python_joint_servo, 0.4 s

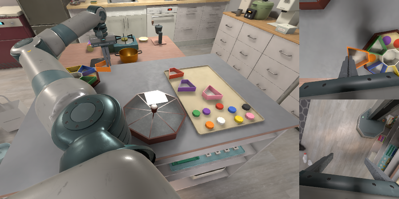R joints -13 125 28 118 -55 84 -142, 437 -393 294, 0 0 -100, 0 100 0, 128. L joints 96 111 -85 80 86 -100 52, 222 851 113, 1 0 -100, -99 12 -1, 2. Torso joints 646. Base. Head 62 44. Camera 90 74 537, 34 63 -70, 88 -47 0
right.servo_j([-0.225, 2.175, 0.491, 2.052, -0.954, 1.475, -2.472])
right.gripper.move(0.128)
left.servo_j([1.676, 1.929, -1.478, 1.399, 1.507, -1.747, 0.913])
left.gripper.move(0.002)
torso.move(0.646)
base.move(0.000, 0.000, 0.000)
head.move(1.083, 0.770)

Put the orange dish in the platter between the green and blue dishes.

right.servo_j([-0.226, 2.175, 0.491, 2.050, -0.954, 1.476, -2.473])
left.servo_j([1.651, 1.965, -1.482, 1.168, 1.477, -1.708, 0.666])
left.gripper.move(0.003)
